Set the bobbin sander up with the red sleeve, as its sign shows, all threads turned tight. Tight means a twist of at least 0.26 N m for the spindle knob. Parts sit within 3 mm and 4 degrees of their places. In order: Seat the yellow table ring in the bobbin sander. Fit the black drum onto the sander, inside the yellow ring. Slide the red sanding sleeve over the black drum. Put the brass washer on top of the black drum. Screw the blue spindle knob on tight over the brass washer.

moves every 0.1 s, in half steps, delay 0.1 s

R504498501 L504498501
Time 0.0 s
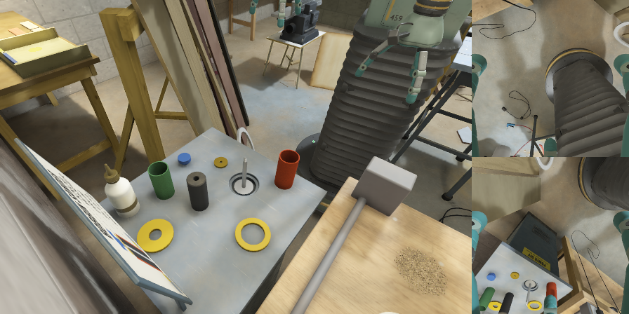C545 R531552458500600500587500450142t500418647i571541647m429541647e539473526 L599571393500600500413500550142t500582647i571459647m429459647e666515372

B502500498
B508500493
L502498500 B516500486
R499498498 B524501478
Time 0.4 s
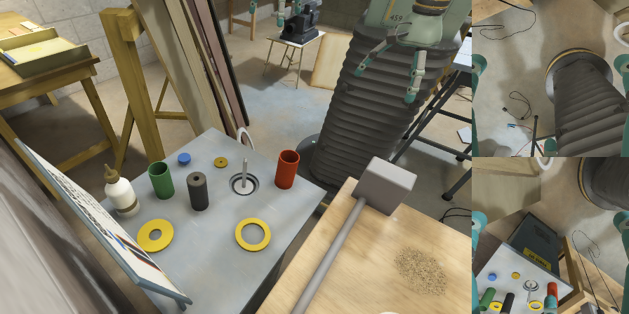C545 R530552459500600500586500449142t500418647i571541647m429541647e538474525 L596571392500600500414500551142t500582647i571459647m429459647e662515369

B532501471
B539500464
B546499458
B551499453
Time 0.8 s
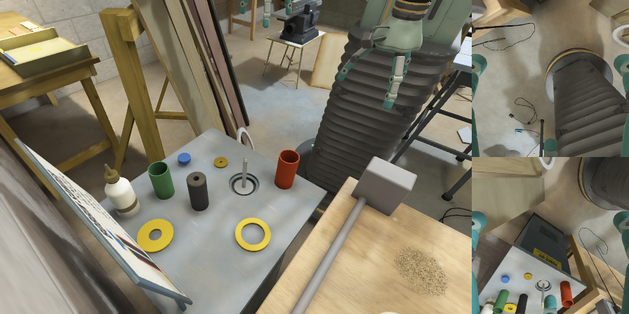C545 R520552457500600500581500441142t500418647i571541647m429541647e534474523 L579571384500600500419500559142t500582647i571459647m429459647e643515356

B555500450
B558499447
B560499445
B561499444
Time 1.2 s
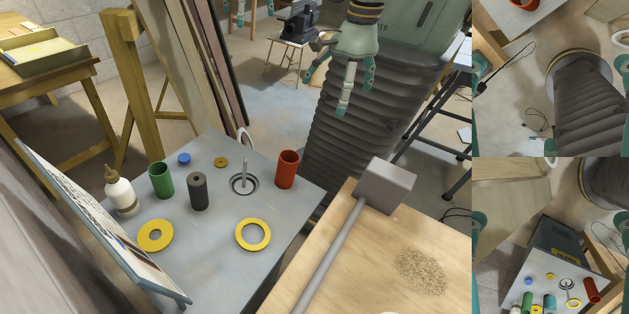C545 R504552458500600500571500430142t500418647i571541647m429541647e528474522 L552571377500600500429500570142t500582647i571459647m429459647e611515340

B560499445
B559499446
B556499449
B552500452
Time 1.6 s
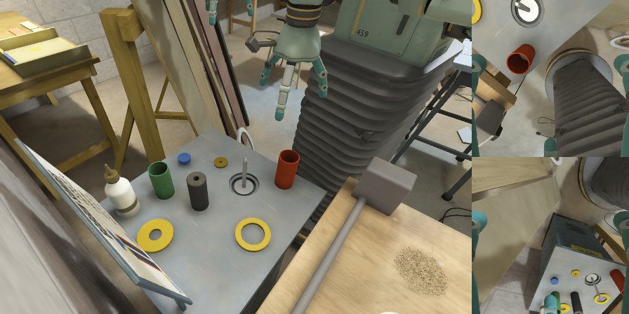C545 R488552461500600500560500420142t500418647i571541647m429541647e522474520 L523571374500600500440500580142t500582647i571459647m429459647e576515328

B547500457
B541500462
B535500468
B527500475
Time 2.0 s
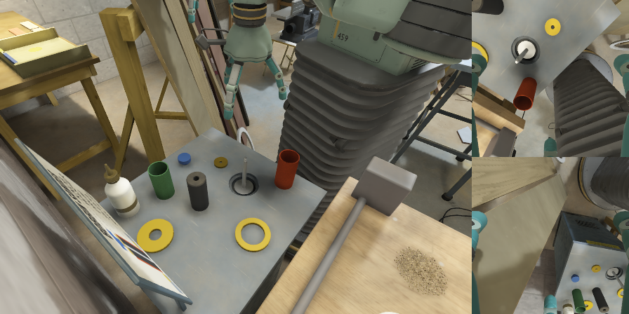C545 R476552465500600500551500414142t500418647i571541647m429541647e517474520 L502571374500600500450500586142t500582647i571459647m429459647e550515323

B519500482
B511500490
hold
hold
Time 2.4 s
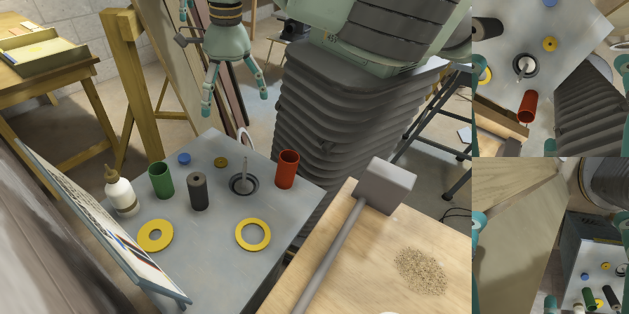C545 R473552466500600500547500412142t500418647i571541647m429541647e515474520 L495571375500600500453500588142t500582647i571459647m429459647e541515322

hold
hold
hold
L503508488t500497500i497502500m503502500
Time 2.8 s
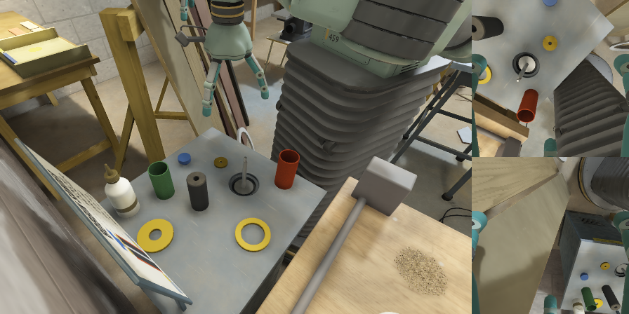C545 R473552466500600500548500412142t500418647i571541647m429541647e515474520 L496571375500600500453500588142t500582647i571459647m429459647e542515322

L508518475500502500500t500488500i490506500m510506500
L517538451500506500500t500488500i490506500m510506500
L523558427500508500500t500490500i491505500m509505500
R504496499 L528578406500510500500t500494500i490505500m510505500
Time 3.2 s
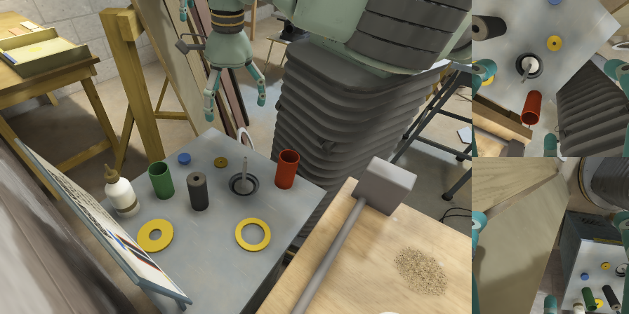C545 R473552466500600500548500412142t500418647i571541647m429541647e515473520 L497576369500600500454500589122t500569647i560465647m440465647e544518317

L531588394500508500500t500495500i490505500m510505500
L530594388500510500500t500495500i491506500m509506500
L531594386500510500500t500494500i492505500m508505500
L533596387500510500500t500493500i496502500m504502500
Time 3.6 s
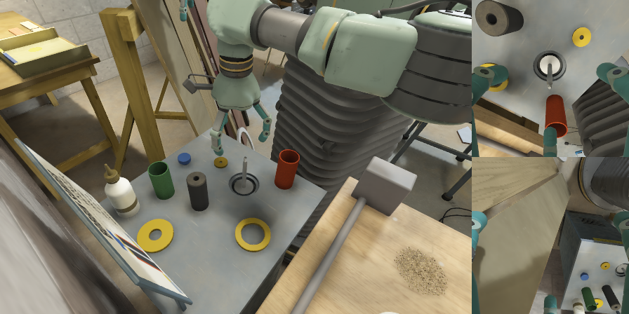C545 R473552466500600500548500412142t500418647i571541647m429541647e515474520 L501590353500600500459500591100t500562647i549472647m451472647e554526306

L533596387498510500500t500492500i497502500m503502500
L533596387498508500500t500501500i496503500m504503500
L531596386498508500500t500490499i481511497m519511497
L530592390500508500500t500497500i500500499m500500499
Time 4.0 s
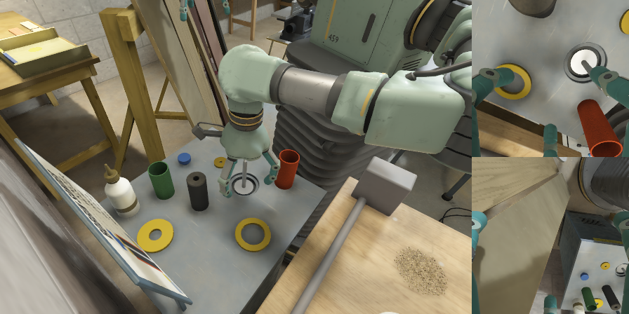C545 R473552466500600500548500412142t500418647i571541647m429541647e515474520 L506605335501600499464501593084t500556647i541477646m459477646e564535298

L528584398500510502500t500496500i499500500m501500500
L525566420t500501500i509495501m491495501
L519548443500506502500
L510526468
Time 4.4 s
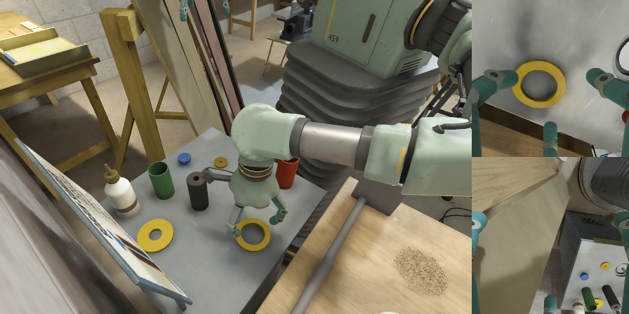C545 R473552466500600500548500412142t500418647i571541647m429541647e515474520 L509617321500600500468501595086t500552647i544475647m456475647e572541294

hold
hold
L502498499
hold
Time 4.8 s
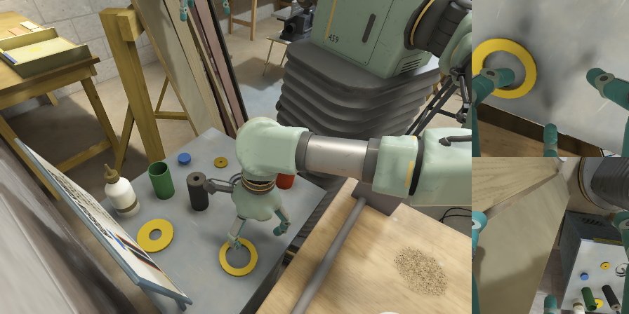C545 R473552466500600500548500412142t500418647i571541647m429541647e515474520 L510619319500600499468501595088t500553647i545474647m455474647e573542294

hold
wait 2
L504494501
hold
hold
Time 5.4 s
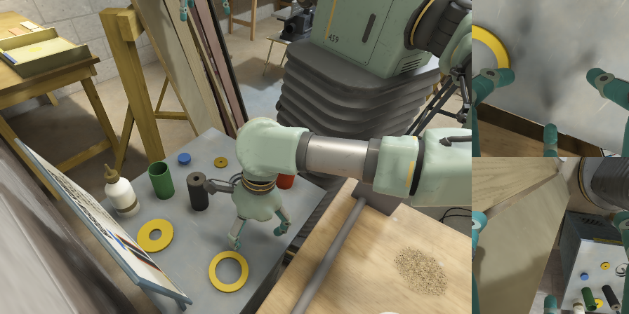C545 R473552466500600500548500412142t500418647i571541647m429541647e515474520 L510619319500600499468501595089t500553647i545474647m455474647e573541294

hold
hold
L496498491500492500500
L487498478498484500500
L470498455498474500500
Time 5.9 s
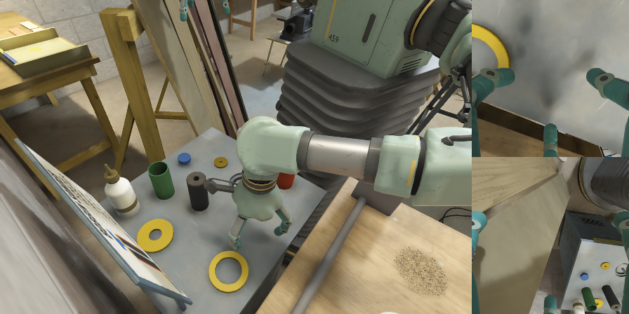C545 R473552466500600500548500412142t500418647i571541647m429541647e515474520 L510619318500600499467501594089t500553647i545474647m455474647e573541294

L455498433500468500500
L445498416500464500500
L444498412500464500500
L453496426500466500500
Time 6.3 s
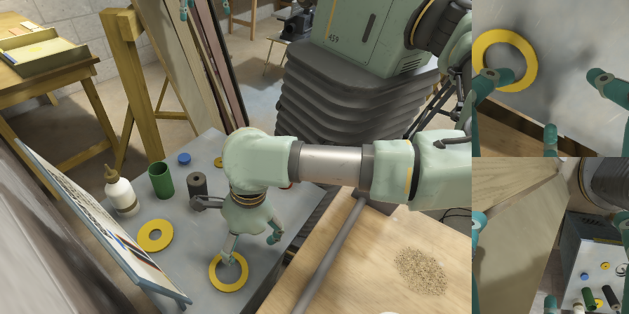C545 R473552466500600500548500412142t500418647i571541647m429541647e515474520 L503619308501600499451501587089t500553647i545474647m455474647e569542296

L467496444498470500500
L481496468500480502500
hold
L499498496500496502500
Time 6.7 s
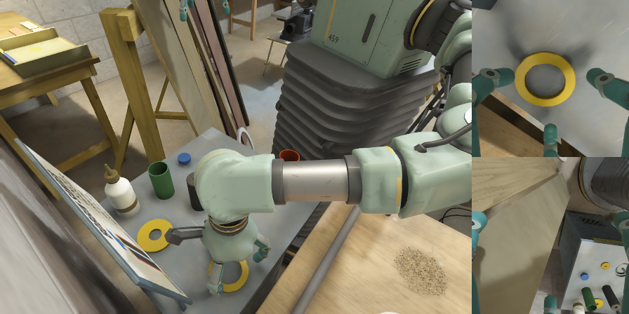C545 R473552466500600500548500412142t500418647i571541647m429541647e515474520 L497619300501600499439501579089t500553647i545474647m455474647e565543298

hold
hold
L502506499
L502514499
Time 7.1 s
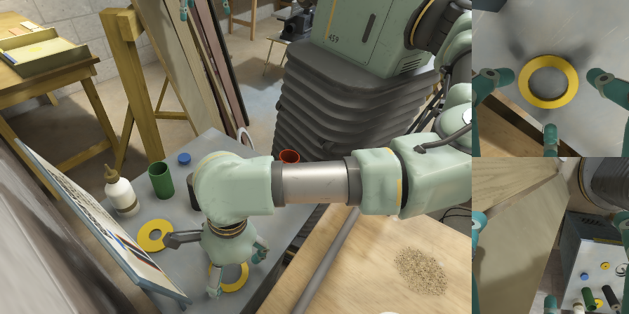C545 R473552466500600500548500412142t500418647i571541647m429541647e515474520 L497619299501600499438501578089t500553647i545474647m455474647e565543298

L503524497
L502530499
L502528499
L502522500
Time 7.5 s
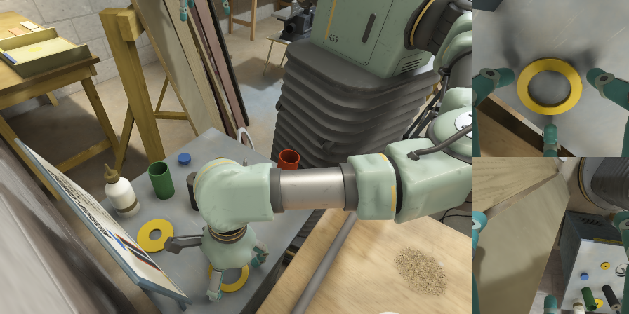C545 R473552466500600500548500412142t500418647i571541647m429541647e515474520 L497623299501600499438501579089t500553647i545474647m455474647e565546298

L502516500
L502510500
L502506500
hold
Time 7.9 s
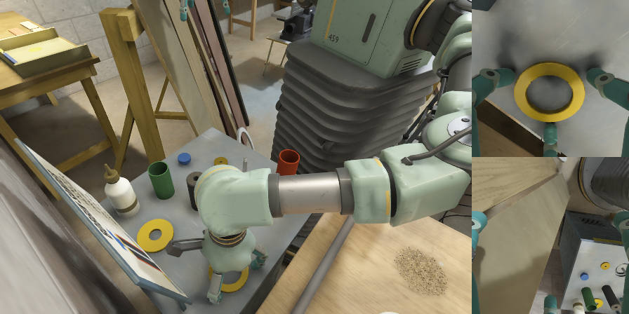C545 R473552466500600500548500412142t500418647i571541647m429541647e515474520 L497625299501600499438501578089t500553647i545474647m455474646e565547299

hold
Lt500496500i497502500m504502500
Lt500493500i495503500m506503500
Lt500496500
Lt500494500i492505500m508505500
Lt500494499i492505499m508505499
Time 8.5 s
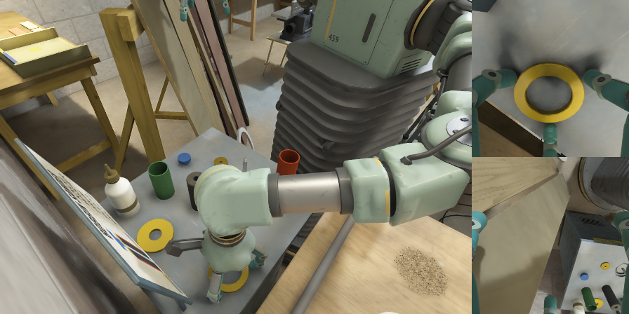C545 R473552466500600500548500412142t500418647i571541647m429541647e515474520 L497625299500600499438501578082t500549647i542475646m458476646e565547299

Lt500493499i492505499
Lt500494499i492504499m508504499
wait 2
L504496499
L504486501
L505464503500498500500
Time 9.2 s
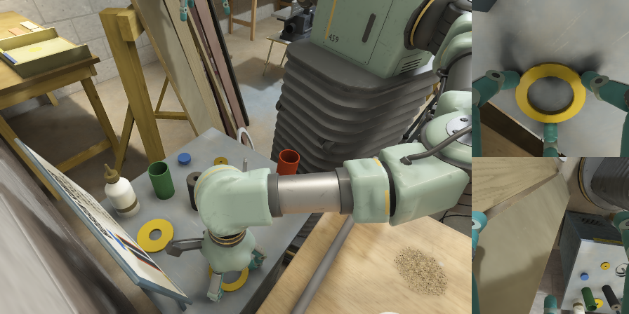C545 R473552466500600500548500412142t500418647i571541647m429541647e515474520 L497625299501600499438501579076t500546646i540477646m460477646e565547299

L505438514500494500500
L509418539500484500500
L513412569500476500500
L518416600500468500500
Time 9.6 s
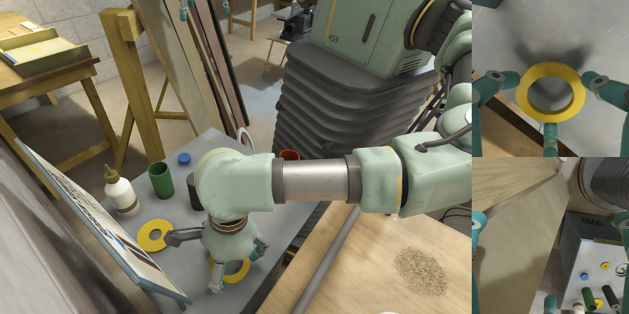C545 R473552466500600500548500412142t500418647i571541647m429541647e515474520 L498615303501600499433501574076t500546646i540477646m460477646e566540297

L520424616500464500500e496470499
L524432626500462500500e486482507
L525438630500462500500e481484512
L524442634500462500500
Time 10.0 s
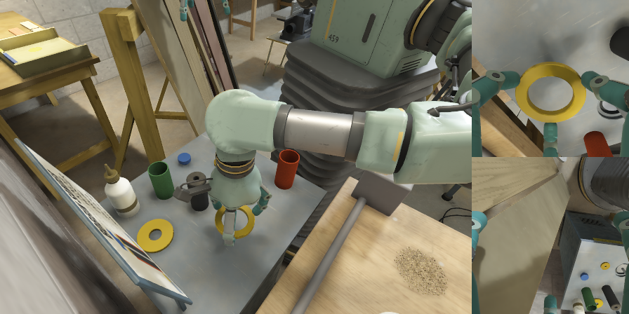C545 R473552466500600500548500412142t500418647i571541647m429541647e515474520 L501604322501600499420501560076t500546646i540477646m460477646e566536297

L524444634500462498500
L523450636500462498500
L524458634500462498500
L523476621502460500500
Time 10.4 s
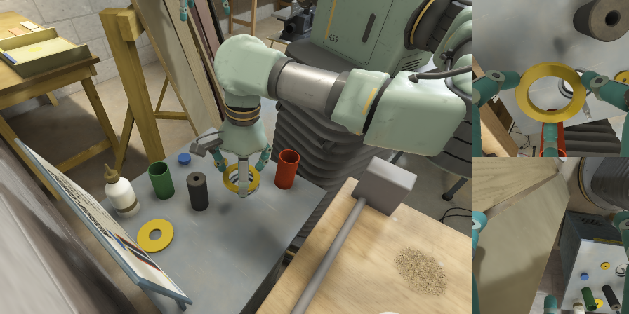C545 R473552466500600500548500412142t500418647i571541647m429541647e515474520 L504596343501600499410502543076t500546646i540477646m460477646e560533301

L520498602502460500500
L514532567502460500500
L509564537500462500500
L505590514500462500500
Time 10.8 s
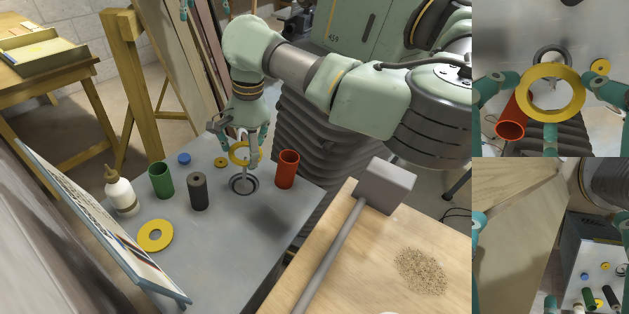C545 R473552466500600500548500412142t500418647i571541647m429541647e515474520 L506599356501600499403501522076t500546646i540477646m460477646e554538305

L503604505500464500500
L504592501502470500500
L504568501502480500500
L502538499500488500500
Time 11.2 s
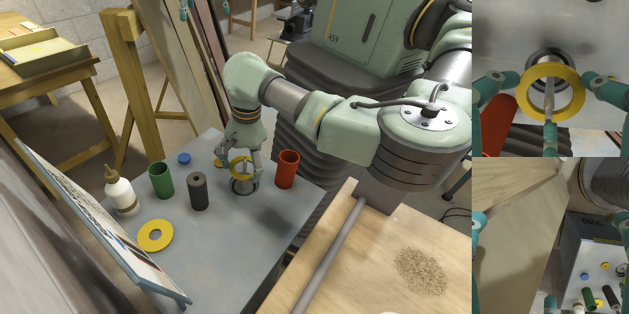C545 R473552466500600500548500412142t500418647i571541647m429541647e515474520 L506614357502600500400502506076t500546646i540477646m460477646e554549306

hold
hold
L502500500
hold
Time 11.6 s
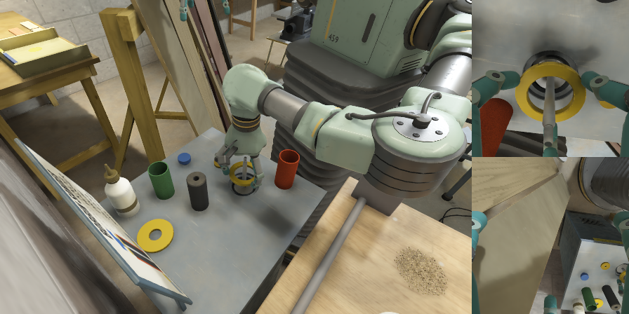C545 R473552466500600500548500412142t500418647i571541647m429541647e515474520 L506616357502600500400502503076t500546646i540477646m460477646e554551307

hold
L502506499500500502500
L503516497
L503530497
L503540497501500502500
L502540499
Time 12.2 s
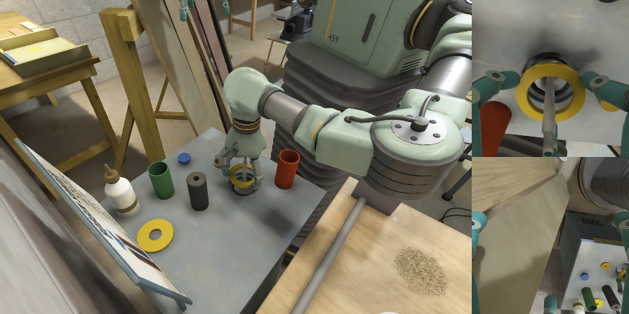C545 R473552466500600500548500412142t500418647i571541647m429541647e515474520 L506619356501600499400501503076t500546646i540477646m460477646e555553307

L502532499t500495500i492503499m508502499
L502520499
L504514499
hold
